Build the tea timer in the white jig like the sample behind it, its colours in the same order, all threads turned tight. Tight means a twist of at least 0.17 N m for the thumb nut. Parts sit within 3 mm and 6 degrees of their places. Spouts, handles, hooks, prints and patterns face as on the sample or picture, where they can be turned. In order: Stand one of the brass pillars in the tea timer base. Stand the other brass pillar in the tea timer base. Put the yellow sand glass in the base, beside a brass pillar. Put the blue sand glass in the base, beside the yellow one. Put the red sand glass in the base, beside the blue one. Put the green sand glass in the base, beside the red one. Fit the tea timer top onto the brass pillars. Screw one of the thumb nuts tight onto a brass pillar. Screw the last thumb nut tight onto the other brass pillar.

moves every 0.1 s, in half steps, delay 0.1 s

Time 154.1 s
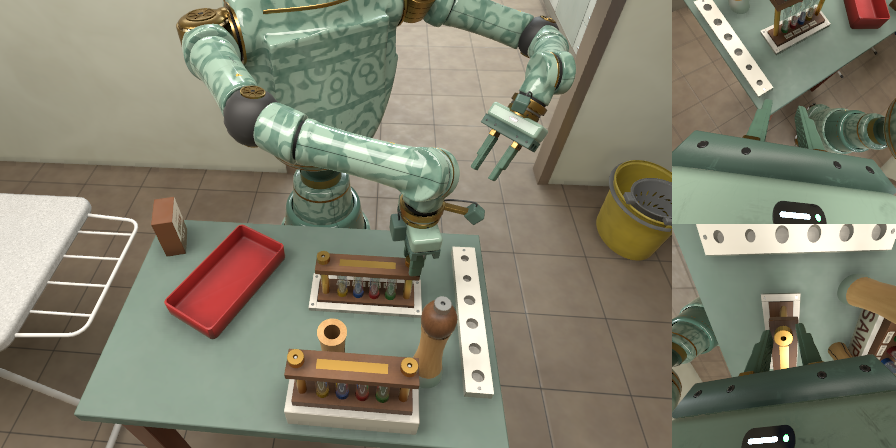C548 R530670373499600501530501405033e465608401 L570660422450577460437499577033e617635512

R500498500500394500500
R500498500500394500500
R499498502500394500500
R499500502500394500500
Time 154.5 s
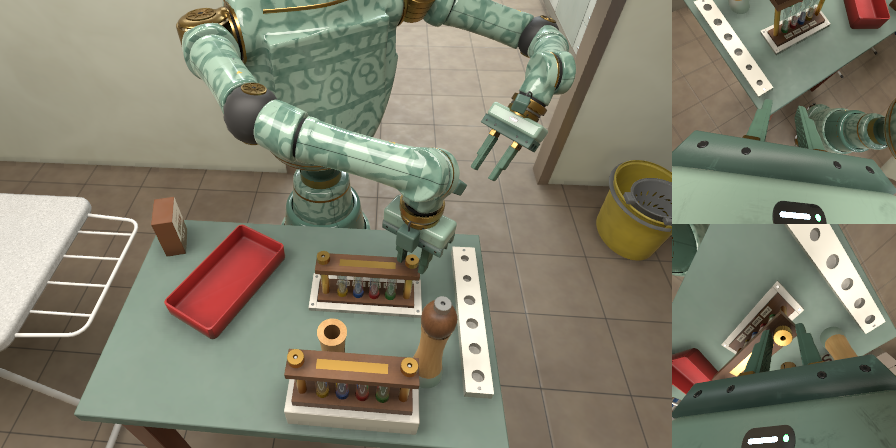C548 R531670373499600500590501457033e465606402 L570660422450577460437499577033e617635512

R500500500500398500500
R500498500500416500500
R500498500500440500487
R499498502500490500500
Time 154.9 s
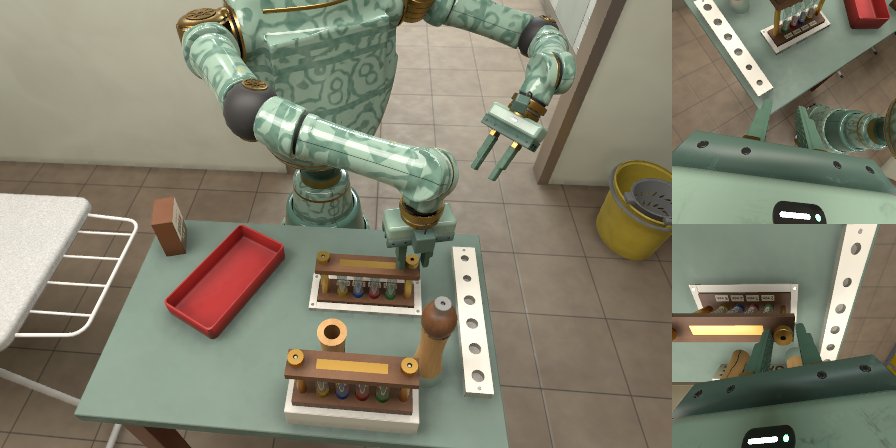C548 R531670373499600500598501519033e465605402 L570660422450577460437499577033e617635512

R499498502500540500500
R499498502500578500500e497512498
R499498502500600500500
R500498503500608500496
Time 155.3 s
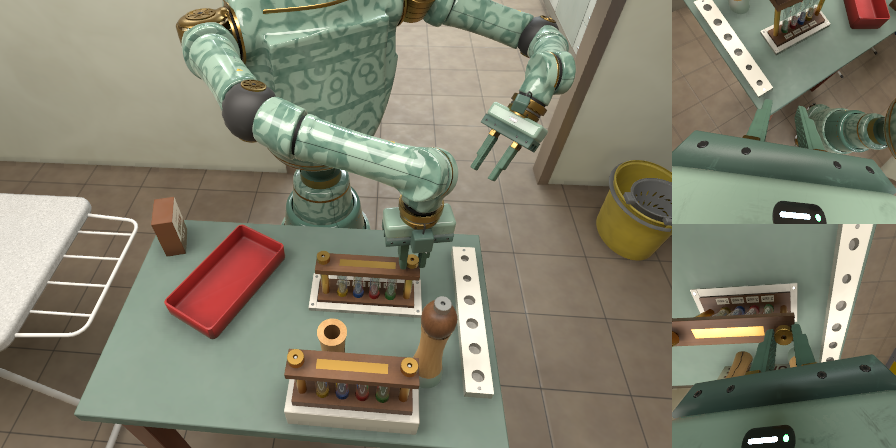C548 R530670373500600500599500488023e464607401 L570660422450577460437499577033e617635511

R502498501500610500500
R502498501500610500500
R502498501500608500500
R502498501500608500500
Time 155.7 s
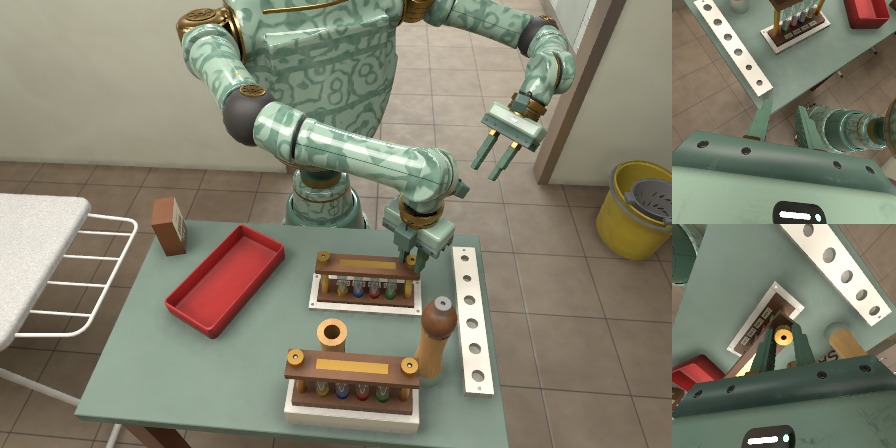C548 R530670373499600500558501418023e465608402 L570660422450577460437499577033e617635511

R502500501500604500500
R502500501498578499500
R502500501498550499500
R502498501500538500500
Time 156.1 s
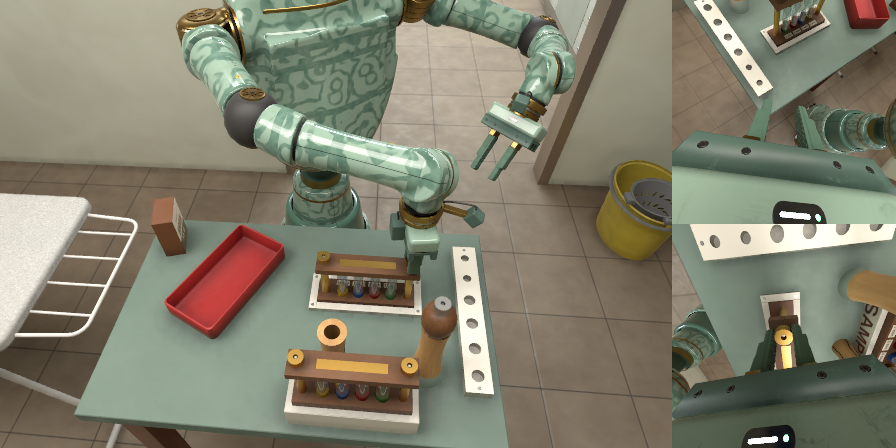C548 R530670373499600500499500400023e465609401 L570660422450577460437499577033e617635512

R502498501500536500500
R502498501500536500500
R500500500498540499500
R500500500498566499500
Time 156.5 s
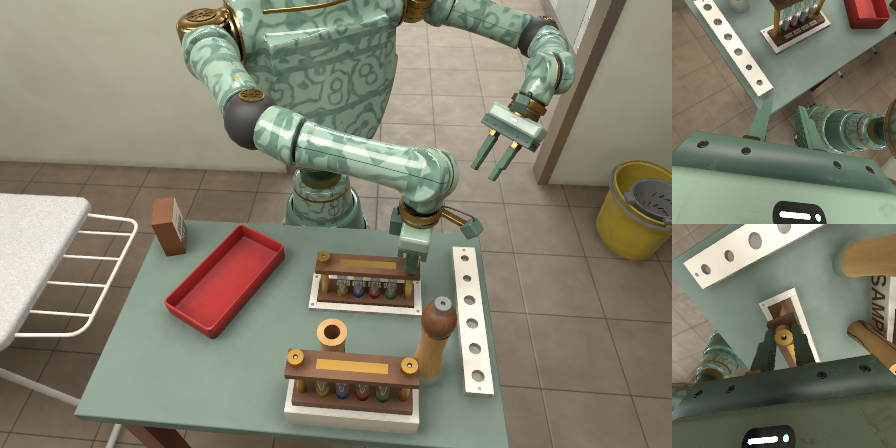C548 R530670373499600501466500406023e464610401 L570660422450577460437499577033e617635512

R501500498500594500500
R503500500500606500500
R503500500498608499500e498516499
R500500500498608499500
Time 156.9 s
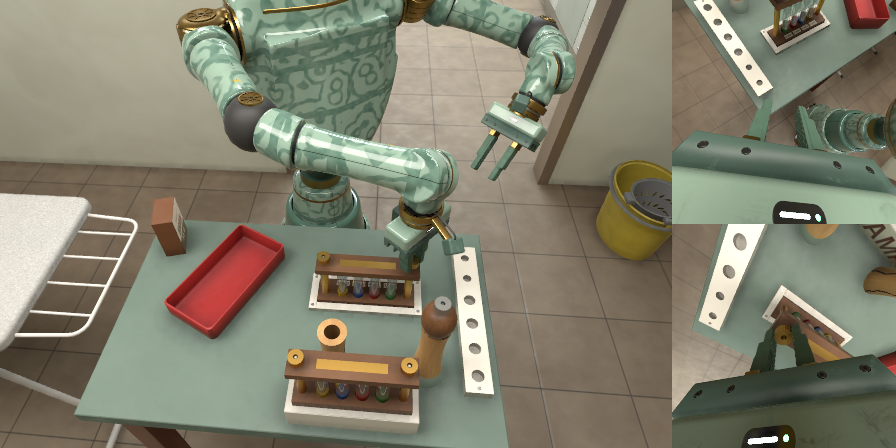C548 R530670373499600501419500441023e465611401 L570660422450577460437499577033e617635512

R501500498500608500500
R501500498500608500500
R500500500497610500500
R500500500499610502500
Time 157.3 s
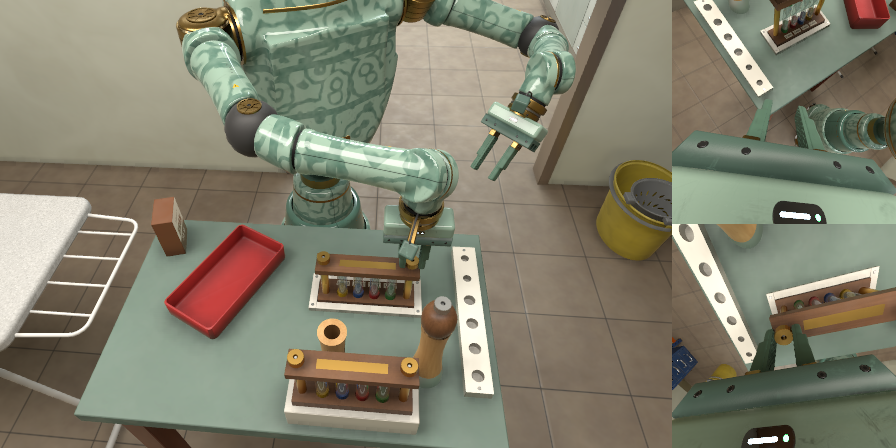C548 R530670373500600501402500520023e464614401 L570660422450577460437499577033e617635512

R500500500500608500500
R500500500500608500500e502520501
R498500499500608500500
R500500500500610500500
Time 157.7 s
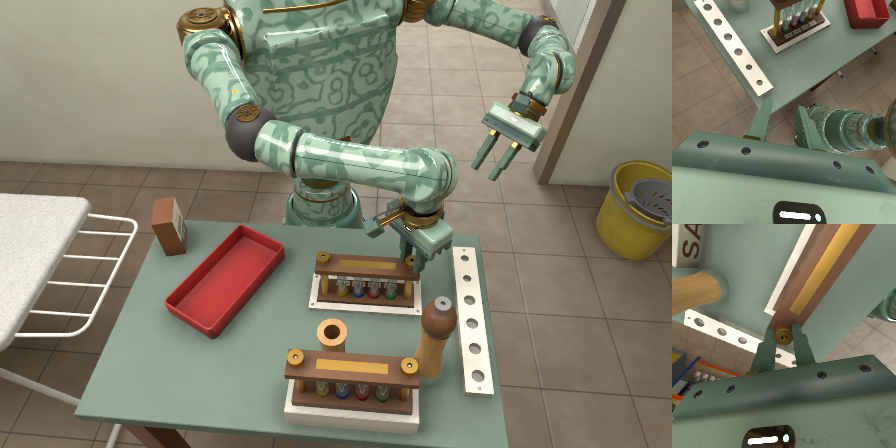C548 R531670373500600500449500586023e464617401 L570660422450577460437499577033e617635512

R499500502500610500500
R499500502500608500500
R497500500500604500500
R499500502500588500500
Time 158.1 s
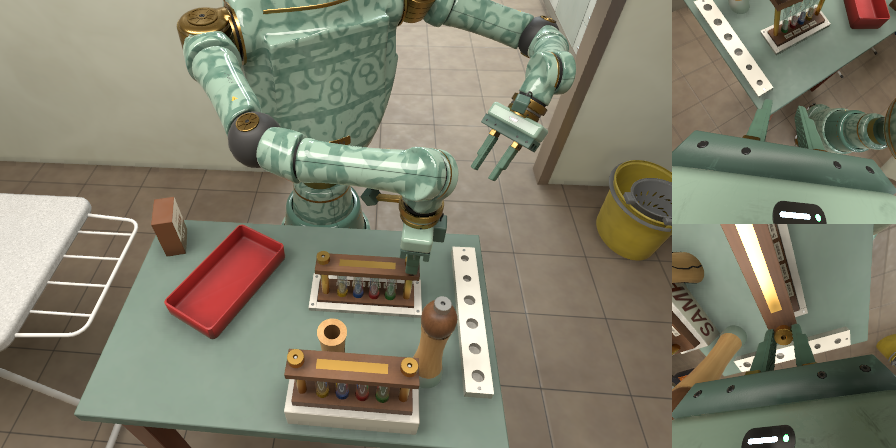C548 R531670373500600500538500592023e464621402 L570660422450577460437499577033e617635512

R499500502500566500500
R499500502500536500500
hold
hold
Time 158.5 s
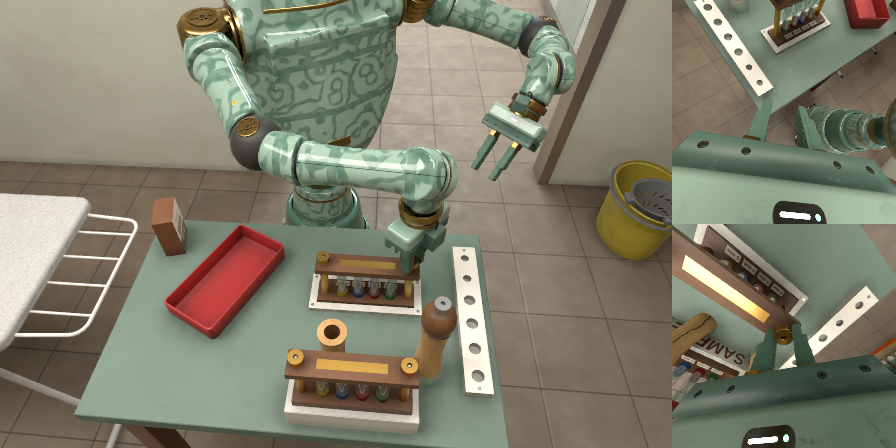C548 R531670373500600500572500570023e465622402 L570660422450577460437499577033e617635512

R499500502500474500510
R499500502500446500500
R499500502500420500500
R499500502500402500500
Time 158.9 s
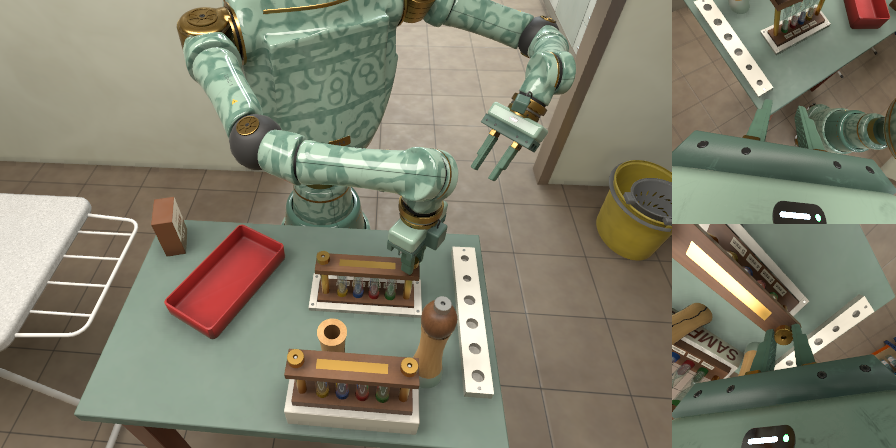C548 R531670373500600500550500586023e464620402 L570660422450577460437499577033e617635512

R499500502500394500500
R500498500500392500500
R500498500500392500500
R499498502500390500500e498492499
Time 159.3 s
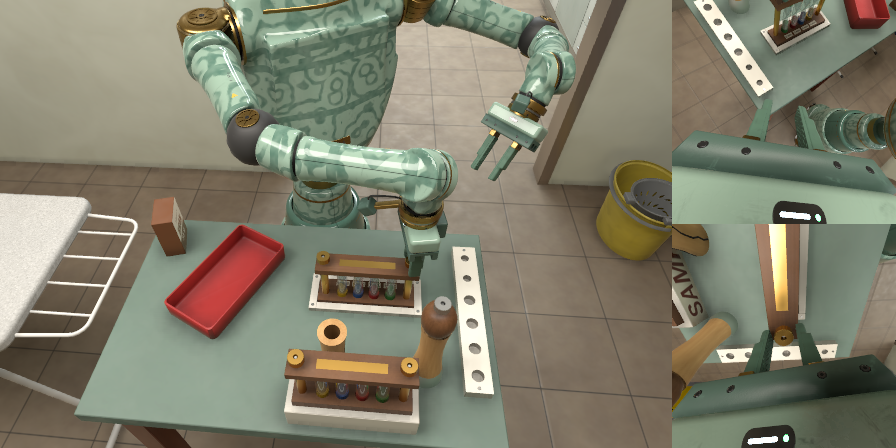C548 R531670373500600500482500598033e464618401 L570660422450577460437499577033e617635512

R499498502500390500500
R500498500500392500500
R500498500500392500500
R499498502500392500500
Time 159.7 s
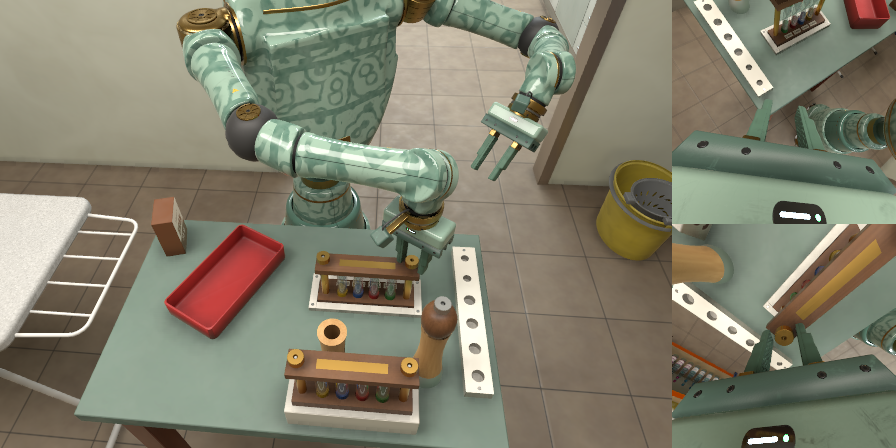C548 R531670373499600501410499544033e464614401 L570660422450577460437499577033e617635511

R499498502500392500500
R500498500501392498500
R500498500501392498500
R499500502498392499500
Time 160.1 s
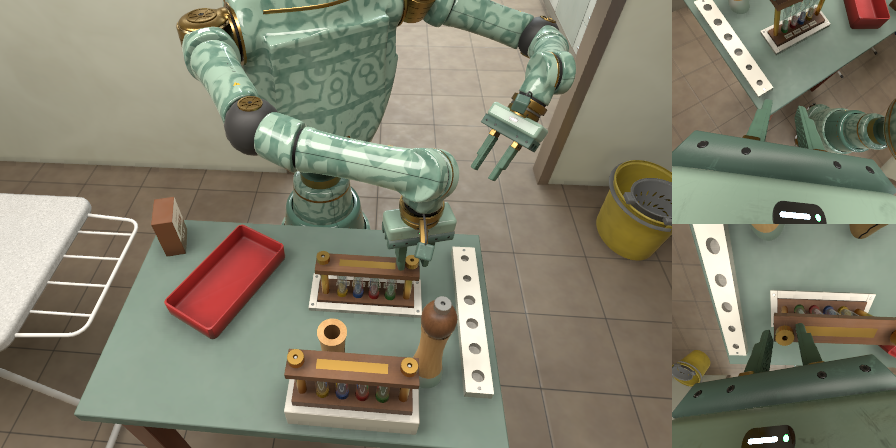C548 R531670373499600501404500473033e464612401 L570660422450577460437499577033e617635511

R499498502500392500500
R500498500500392500500
R500500500500392500500
R499500502500392500500
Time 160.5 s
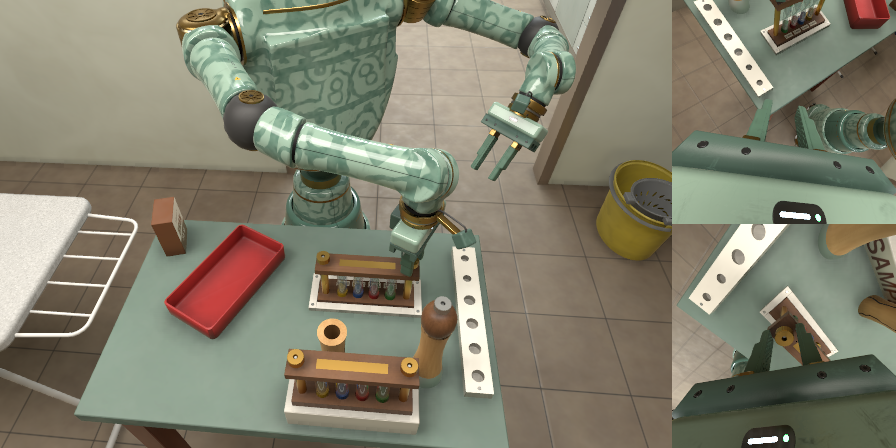C548 R531670373499600500464500407033e465609401 L570660422450577460437499577033e617635512

R499498502500392500500e500498500
R499498502500390500500
R500500500500390500500
R500500500500392500500
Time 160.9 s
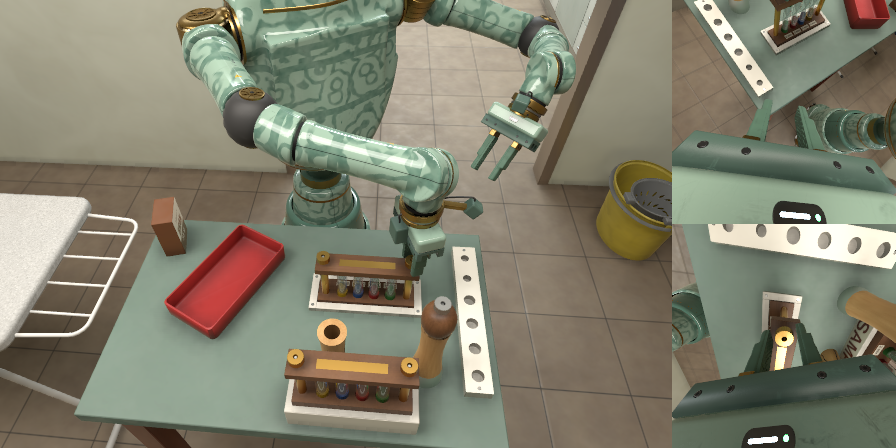C548 R530670373499600500545500411033e465608401 L570660422450577460437499577033e617635512

R500498500500392500500
R499498502500392500500
R499498502500392500500
R499498502502396501500
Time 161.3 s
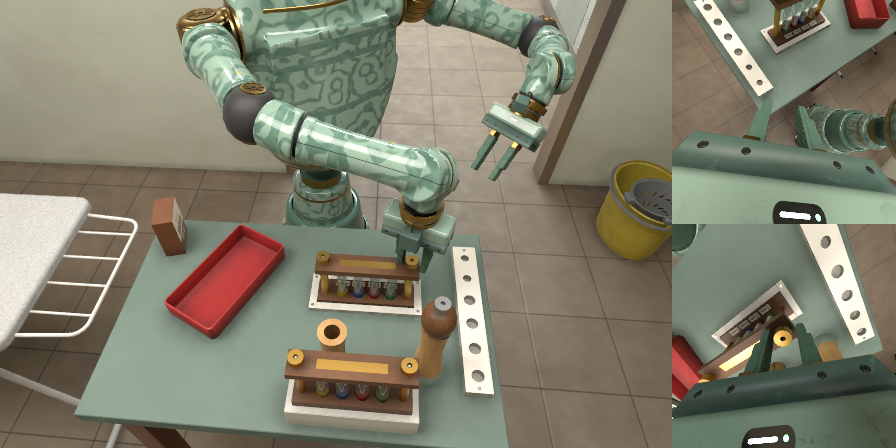C548 R530670373500600500596500473033e465606402 L570660422450577460437499577033e617635512

R500498500502412501500
R500500500500438500487
R499500502500490500500
R499500502500540500500
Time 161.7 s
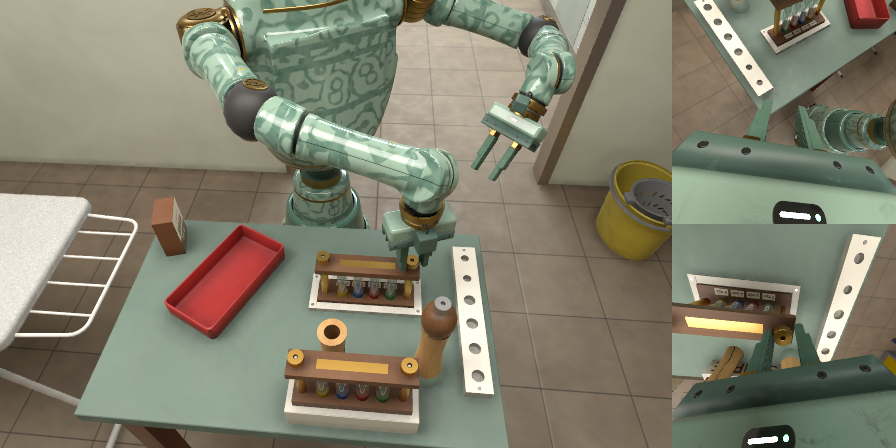C548 R530670373499600500596501527022e465605402 L570660422450577460437499577033e617635512

R500500500500578500500
R502500501500600500497
R500500503500608500500e500514497
R500500503500608500500
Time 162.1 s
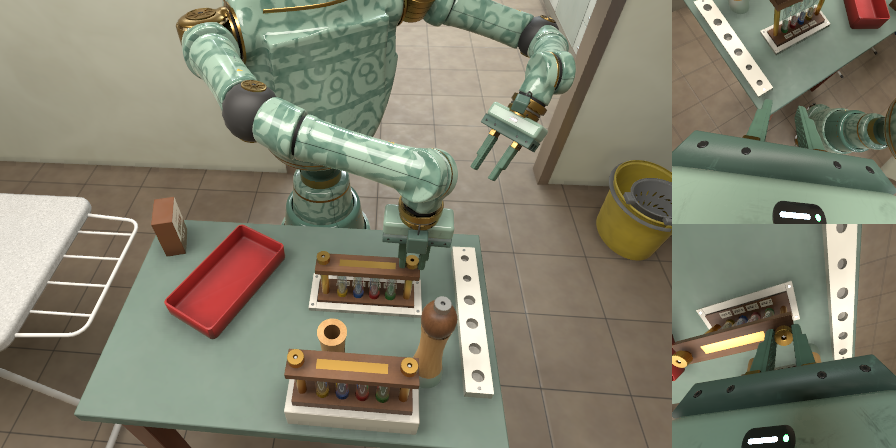C548 R530670373500600500597500476023e465606402 L570660422450577460437499577033e617635512

R502500501500608500500
R502500501500608500500
R502500501500608500500
R502500501500610500500
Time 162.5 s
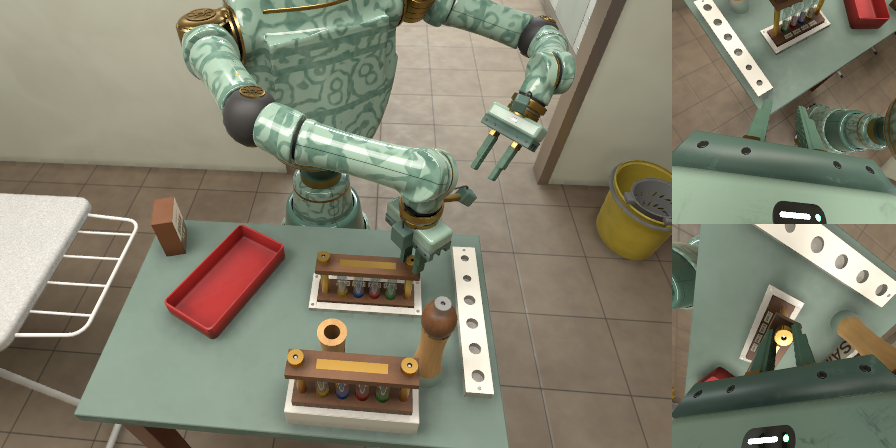C548 R530670373499600500548500412023e465608401 L570660422450577460437499577033e617635511

R502500501500610500500
R502500501500608500500
R502500501500608500500
R500500500500608500500
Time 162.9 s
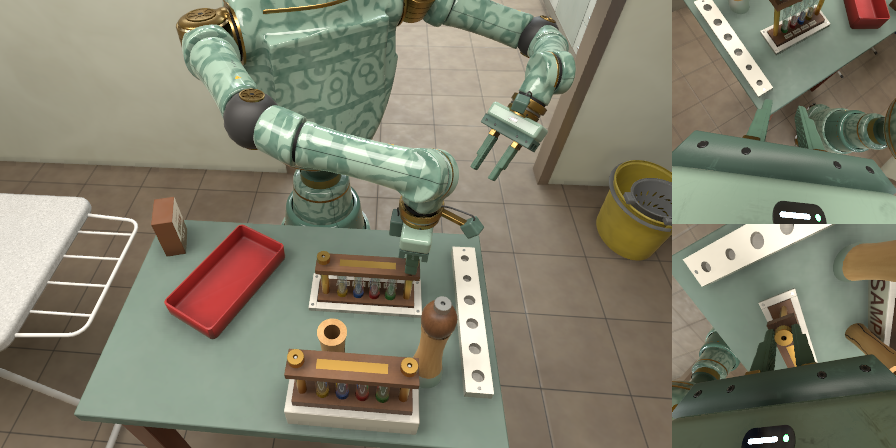C548 R530670373499600500467500406023e465610401 L570660422450577460437499577033e617635512

R500500500498608499500
R502500501498610499500e497518498
R502500501500610500500
R500500500500608500500
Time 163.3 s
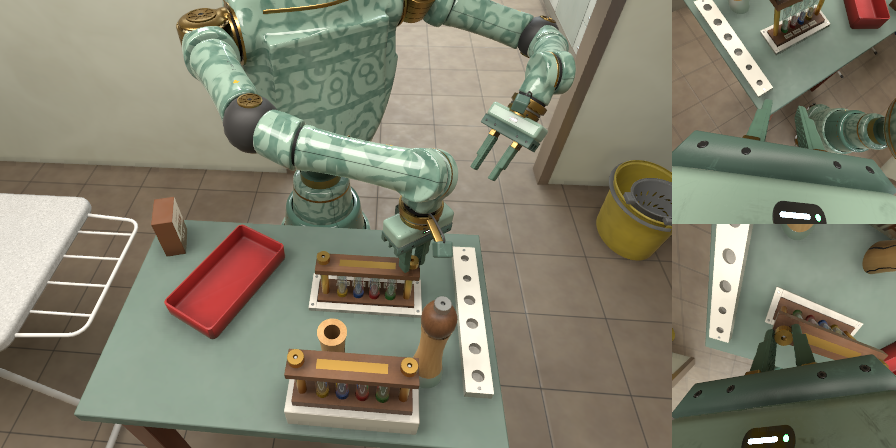C548 R530670373499600500404499470023e464613401 L570660422450577460437499577033e617635511

R500500500500608500500
R500500500500610500500
R500500500500610500500
R500500500500608500500
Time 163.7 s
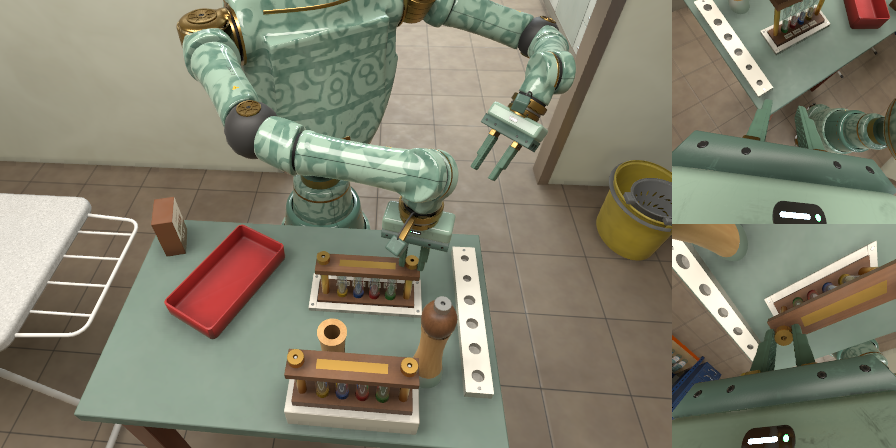C548 R530670373500600500414499551023e464615401 L570660422450577460437499577033e617635511

R500500500500608500500
R500500500500608500500
R500500500500610500500
R500500500500610500500e502522504
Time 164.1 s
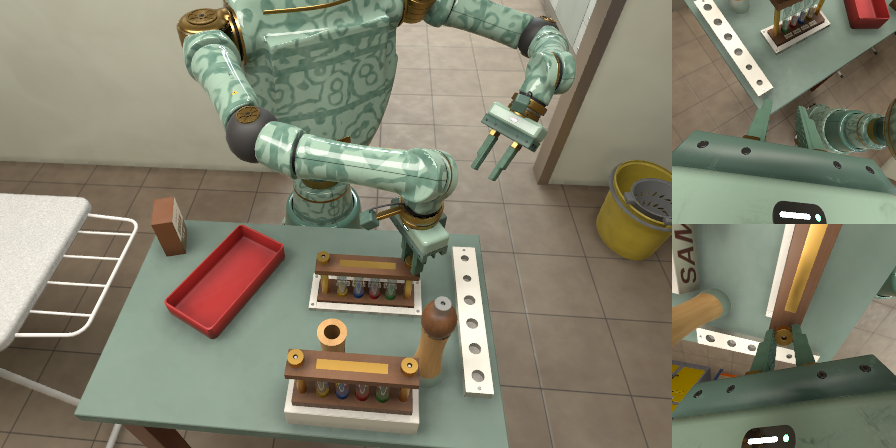C548 R530670373500600501479499598023e464618401 L570660422450577460437499577033e617635511

R499500502500608500500
R499500502500604500500
R499500502500588500500
R499500502500566500500
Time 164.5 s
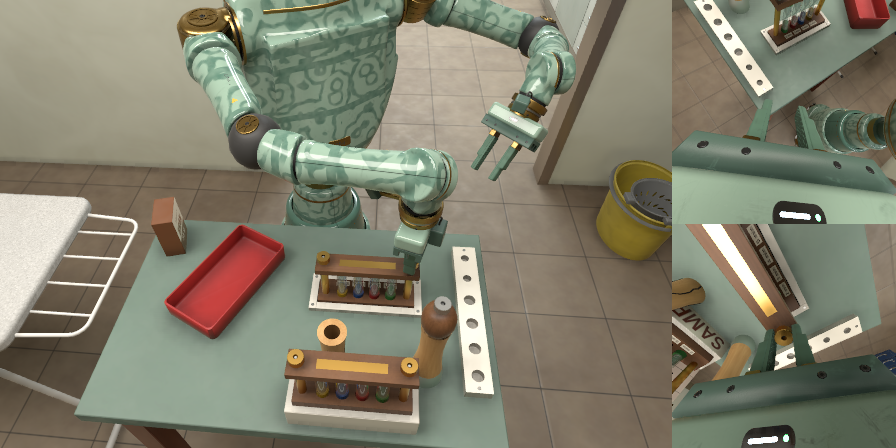C548 R531670373500600500548500587023e464621402 L570660422450577460437499577033e617635512

R499500502500536500500
hold
hold
R499500502500474500510
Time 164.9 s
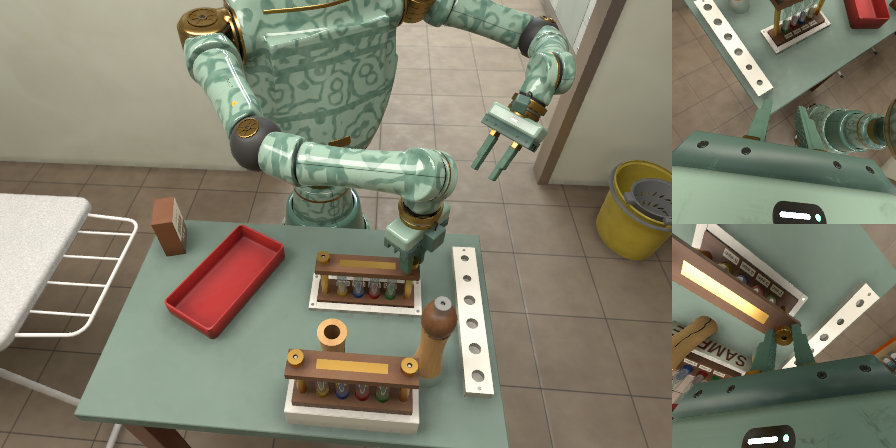C548 R530670373500600500573500568023e465622402 L570660422450577460437499577033e617635511

R499500502500446500500
R500500500500420500500
R500498500500400500500
R500498500500394500500
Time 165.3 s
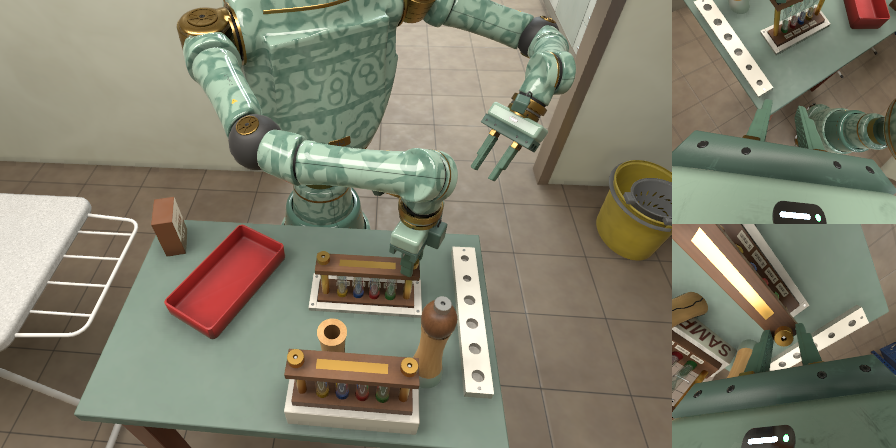C548 R531671373500600500534500594033e464620402 L570660422450577460437499577033e617635511

R500498500500392500500
R499498502500392500500
R499498502498392499500
R500498500498390499500
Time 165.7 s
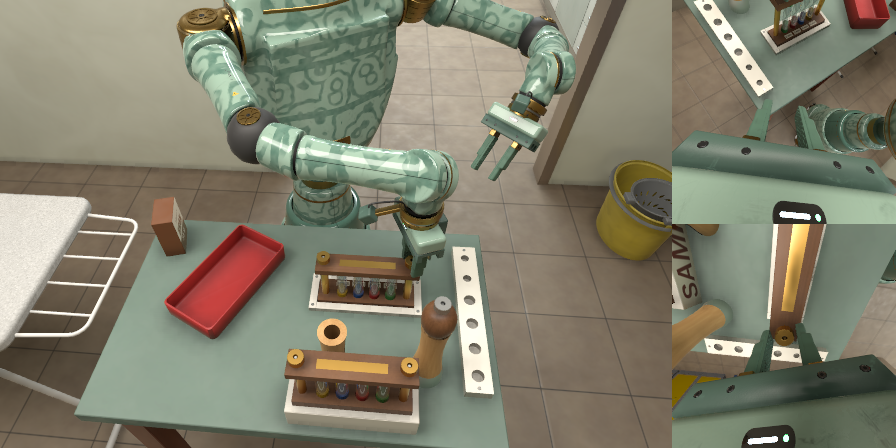C548 R531671373500600500454500589033e464616401 L570660422450577460437499577033e617635511

R500500500500390500500
R500498500500392500500
R499498502500392500500
R499498502500392500500e500496500
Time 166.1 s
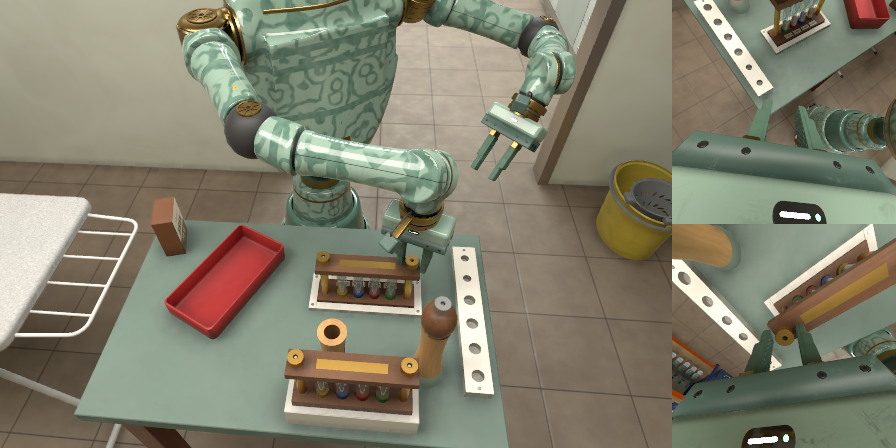C548 R531671373500600500406500535033e464614401 L570660422450577460437499577033e617635511

R499498502500392500500
R499500502500390500500
R500498500500390500500
R500498500500392500500
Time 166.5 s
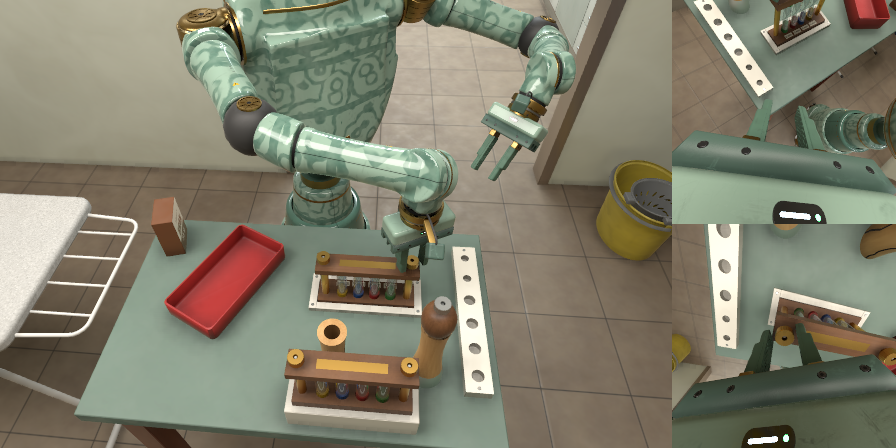C548 R530671373500600500416500445033e464611401 L570660422450577460437499577033e617635512

R500498500500392500500
R499500502500392500500
R499500502500392500500
R499498502500390500500
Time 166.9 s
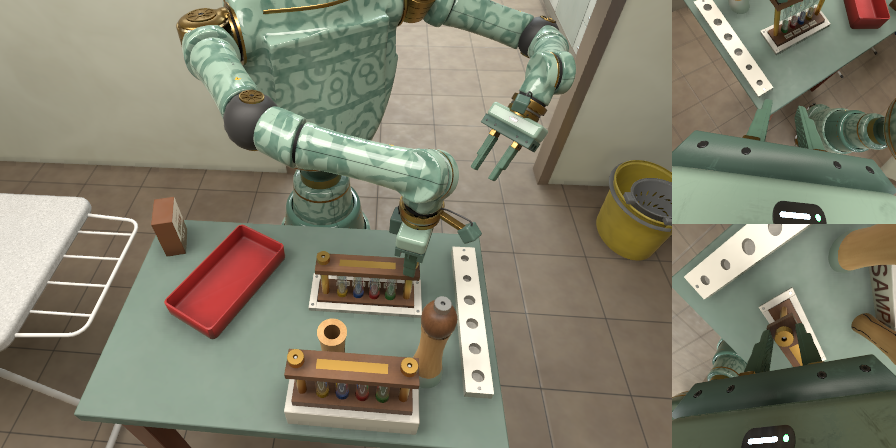C548 R531671373499600500473500404033e465610401 L570660422450577460437499577033e617635512

R500498500500390500500
R500498500500392500500
R499498502500392500500
R499498502500390500500
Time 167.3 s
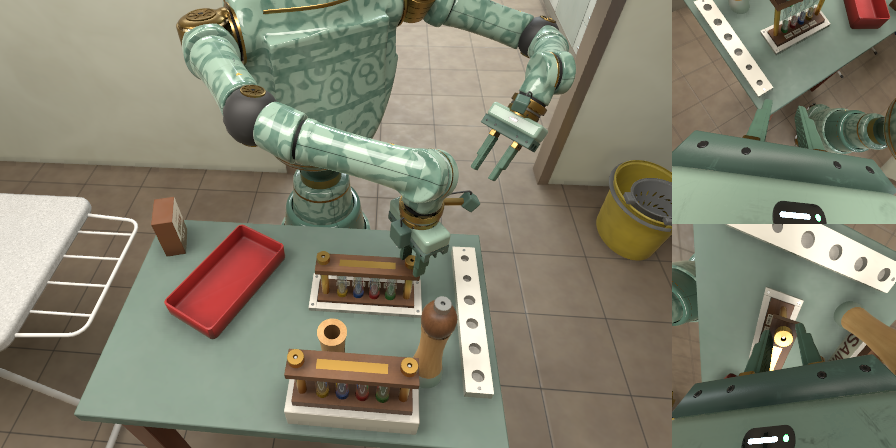C548 R530671373499600500553500415033e465607401 L570660422450577460437499577033e617635512

R499500502502392501500
R500500500502392501500
R500500500500394500500e500502500
R500498500500412500500
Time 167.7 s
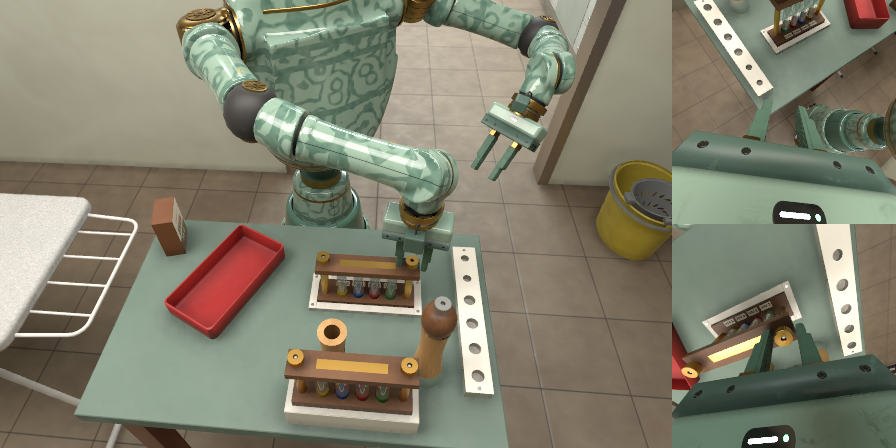C548 R530671373499600500598501482033e465606402 L570660422450577460437499577033e617635512

R499498502500440500487
R499498502500490500500
R500500500500540500500
R500500500500578500500
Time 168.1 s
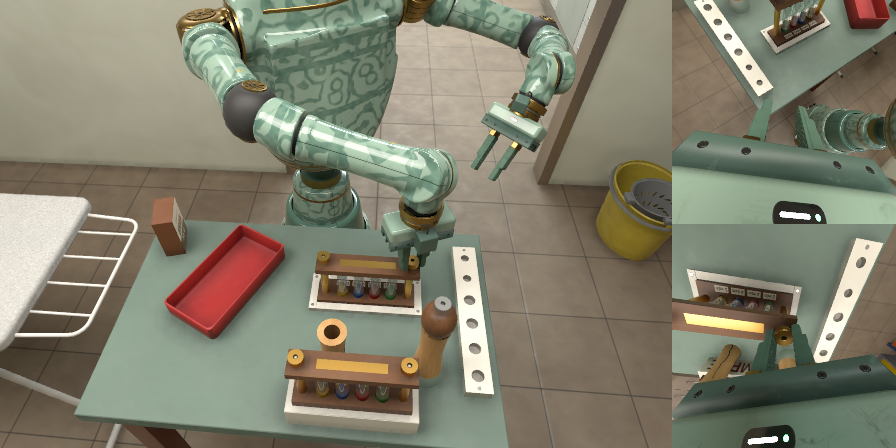C548 R530670373499600500597500524023e465606402 L570660422450577460437499577033e617635511

R500500500500598500500
R500500500500608500500
R502500501500610500500
R502500501500608500500
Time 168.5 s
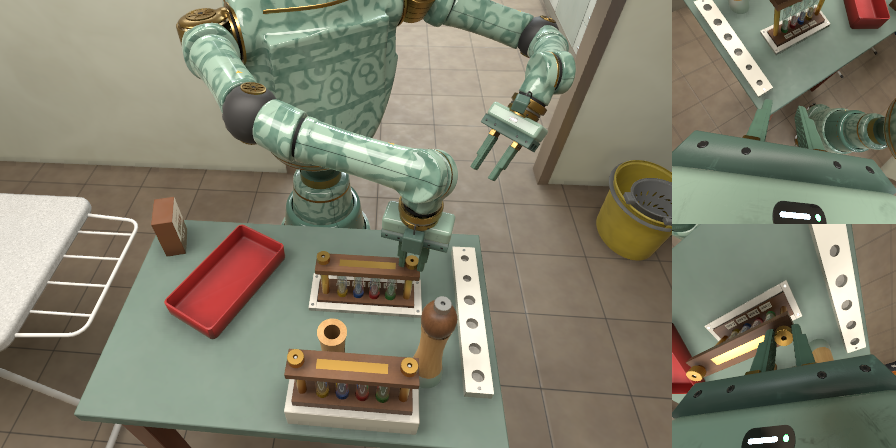C548 R530671373500600500585501448023e465607402 L570660422450577460437499577033e617635512

R502500501500608500500
R500500500500610500500
R500500500500608500500
R502500501500608500500e498516499
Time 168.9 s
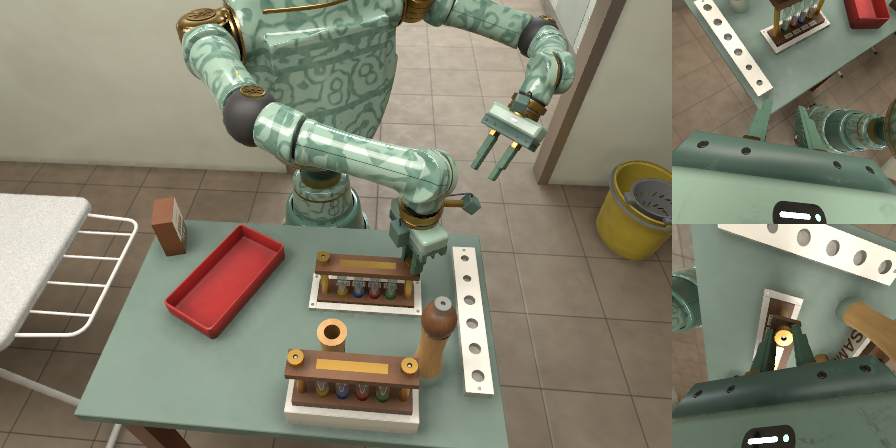C548 R530671373499600500529500404023e465608401 L570660422450577460437499577033e617635512

R502500501500608500500
R502500501500610500500
R500500500500610500500
R500500500500608500500
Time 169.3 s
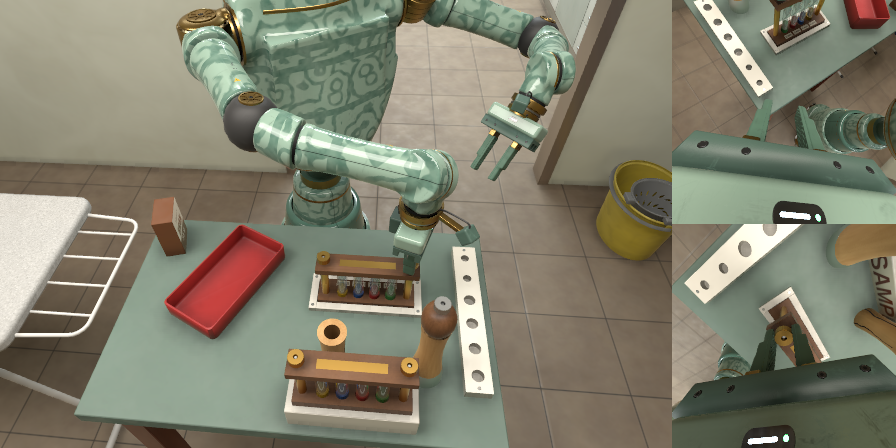C548 R530671373499600500440500420023e464611401 L570660422450577460437499577033e617635511

R500500500500608500500
R502500501500608500500
R502500501500608500500
R500500500500610500500
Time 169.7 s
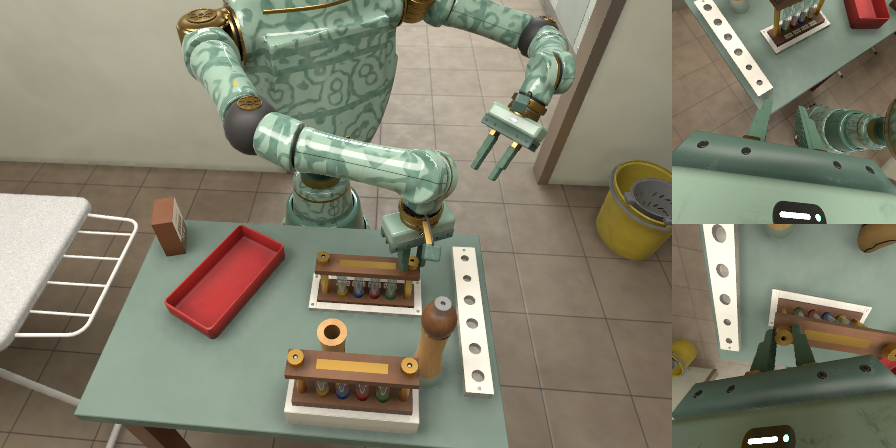C548 R530671373500600501402500480023e464612401 L570660422450577460437499577033e617635511

R500500500500610500500
R500500500500608500500
R500500500500608500500e499520502
R500500500500610500500
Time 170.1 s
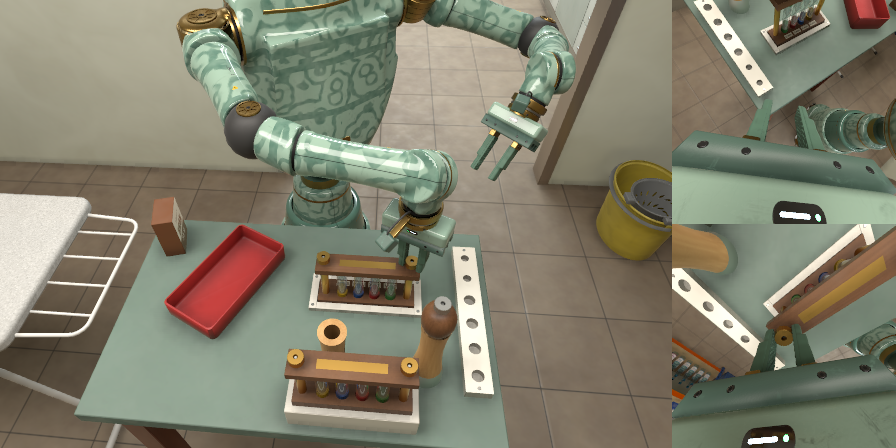C548 R530671373500600500426500567023e464616401 L570660422450577460437499577033e617635512

R500500500500610500500
R500500500500608500500
R500500500500608500500
R500500500500608500500
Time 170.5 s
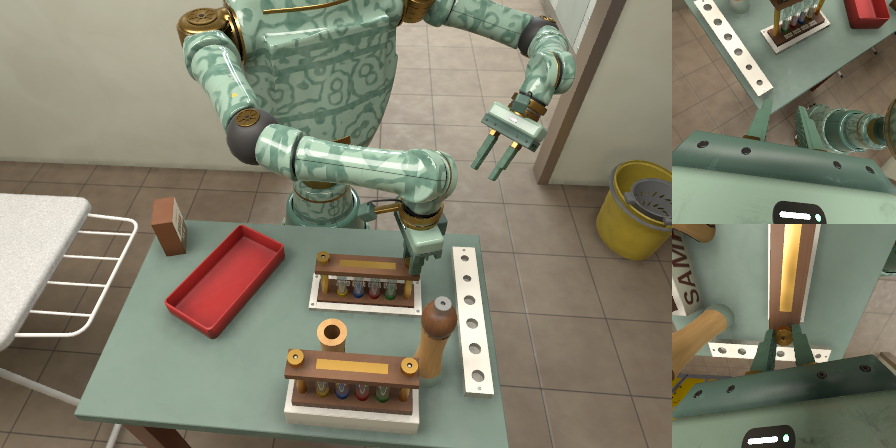C548 R530671373500600500500500600023e464619401 L570660422450577460437499577033e617635512

R499500502500606500500
R499500502500588500500
R500500500500566500500
R500500500500536500500
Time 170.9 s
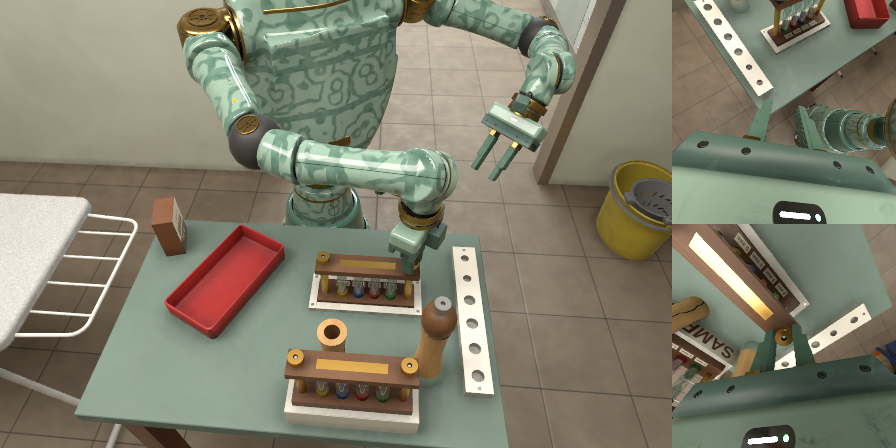C548 R530671373500600500561500579023e464621402 L570660422450577460437499577033e617635512

hold
hold
R499500502500474500510
R499500502500446500500
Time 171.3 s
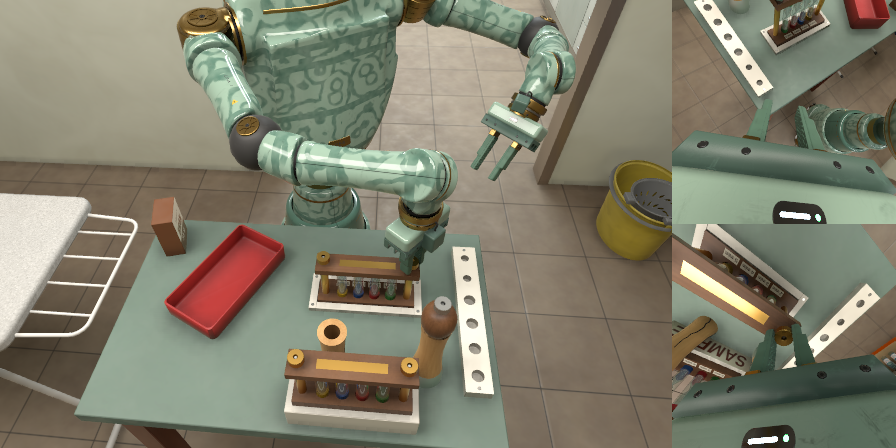C548 R530671373500600500573500568023e465621402 L570660422450577460437499577033e617635511

R500500500500420500500
R500498500500400500500
R499498502500392500500
R499498502500392500500
